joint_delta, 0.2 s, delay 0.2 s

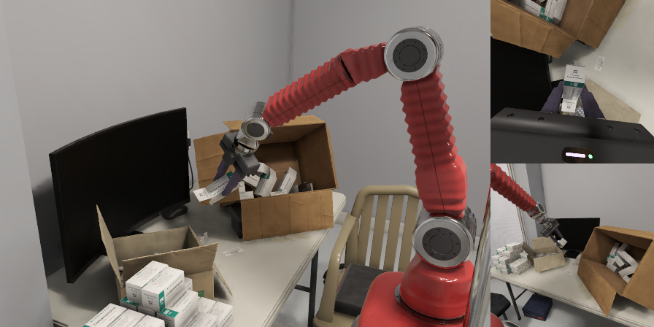R joints 4 10 113 -28 27 -45, 629 -95 993, 51 -24 -82, -73 37 -57, 41. Camera 47 1011 1490, 40 -86 -32, -91 -42 0

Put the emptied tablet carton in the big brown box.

R629465571598405491497
